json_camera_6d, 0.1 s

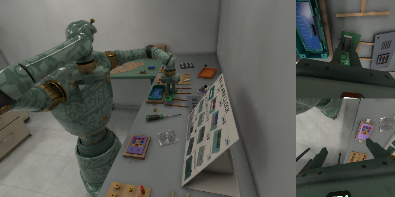R -212 -6 689, 11 85 52, 98 -19 10, 110. L 152 -47 1091, 13 85 51, 87 14 -46, 21. Base. Camera 1404, -12 -85 -51
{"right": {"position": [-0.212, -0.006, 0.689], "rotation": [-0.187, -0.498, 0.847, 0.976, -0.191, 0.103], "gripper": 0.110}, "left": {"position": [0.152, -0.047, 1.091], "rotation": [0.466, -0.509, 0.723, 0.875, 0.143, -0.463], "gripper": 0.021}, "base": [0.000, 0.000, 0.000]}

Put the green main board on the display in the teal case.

{"right": {"position": [-0.212, -0.006, 0.689], "rotation": [-0.187, -0.497, 0.847, 0.976, -0.191, 0.103], "gripper": 0.110}, "left": {"position": [0.120, -0.068, 1.116], "rotation": [0.411, -0.522, 0.748, 0.903, 0.119, -0.413], "gripper": 0.011}, "base": [0.000, 0.000, -0.001]}
